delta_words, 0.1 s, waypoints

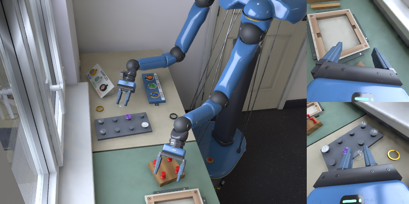R -122 1155 1320, -22 53 -82, -96 0 27, 35. L 106 1119 824, -28 60 -75, -94 0 34, 90. Base. Camera 1238, 3 65 76, 100 -4 0

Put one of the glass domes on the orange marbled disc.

R right 33 down 3 away 68 cw 2 close 3 L right 0 tipaway 0 B500501500
